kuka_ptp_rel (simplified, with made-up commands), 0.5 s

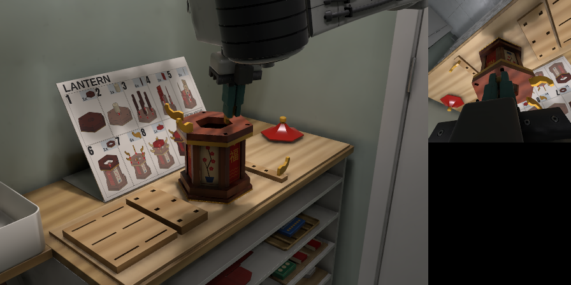R joints -86 82 96 129 -77 -79 162, 653 98 240, 17 -9 -98, 43 90 -1, 7. Torso joints 523. Base. Camera 91 784 527, 62 -69 -38, -75 -66 -1

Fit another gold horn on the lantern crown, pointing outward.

PTP_REL {A1 -1.31, A2 -0.63, A3 2.02, A4 -0.75, A5 1.08, A6 1.84, A7 4.83}
GRIP(0.4)
